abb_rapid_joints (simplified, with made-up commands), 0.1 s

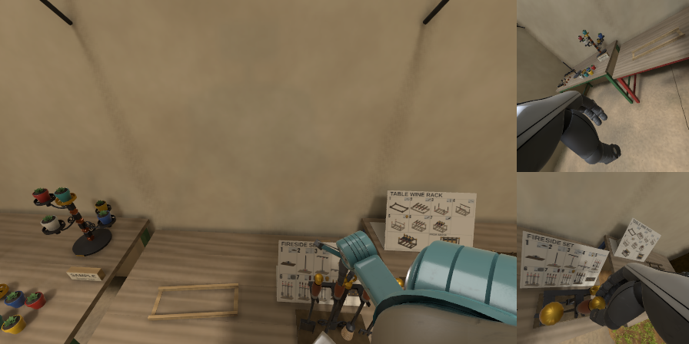R joints -24 13 33 118 1 -90 62, 195 -502 1075, -1 20 -98, 6 -98 -20, 19, tips 14 28 124, 21 63 125, 4 62 125. L joints -63 33 12 104 48 -8 -13, 95 420 983, 0 0 -100, -100 0 0, 49, tips 15 -15 124, 21 -79 126, 4 -79 125. Torso joints 627. Base. Head -41 33. Camera 80 -58 1705, 64 -55 -54, -65 -76 0
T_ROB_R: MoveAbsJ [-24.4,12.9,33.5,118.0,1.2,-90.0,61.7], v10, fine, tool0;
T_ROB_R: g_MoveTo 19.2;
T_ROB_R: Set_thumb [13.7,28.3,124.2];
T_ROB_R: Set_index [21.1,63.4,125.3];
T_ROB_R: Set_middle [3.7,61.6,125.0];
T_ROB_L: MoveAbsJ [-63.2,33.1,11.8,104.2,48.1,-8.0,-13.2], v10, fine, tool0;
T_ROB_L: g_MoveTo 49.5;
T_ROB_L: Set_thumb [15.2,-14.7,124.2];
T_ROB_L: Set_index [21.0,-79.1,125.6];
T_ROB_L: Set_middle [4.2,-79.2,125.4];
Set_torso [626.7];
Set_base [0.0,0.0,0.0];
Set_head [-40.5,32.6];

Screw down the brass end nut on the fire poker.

T_ROB_R: MoveAbsJ [-16.3,12.1,31.8,114.0,-7.6,-104.3,84.8], v400, fine, tool0;
T_ROB_R: g_MoveTo 4.2;
T_ROB_R: Set_thumb [17.0,41.2,121.1];
T_ROB_R: Set_index [20.6,55.5,123.1];
T_ROB_R: Set_middle [4.1,59.3,124.0];
T_ROB_L: MoveAbsJ [-63.2,33.1,11.8,104.3,48.1,-8.1,-13.1], v10, fine, tool0;
T_ROB_L: Set_thumb [15.3,-14.2,124.2];
T_ROB_L: Set_index [21.0,-79.2,125.5];
T_ROB_L: Set_middle [4.2,-79.3,125.3];
Set_base [-0.2,0.0,0.0];
